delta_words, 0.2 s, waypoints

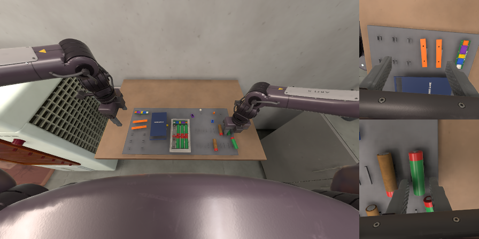R 273 596 288, 0 100 -1, 100 0 -1, 29. L -269 464 308, 0 100 0, 2 0 100, 80. Base. Head 0 58. Camera 622, 0 85 53, 100 0 0

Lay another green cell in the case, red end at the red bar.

R right 0 close 17 L right 0 ccw 1 B500500500
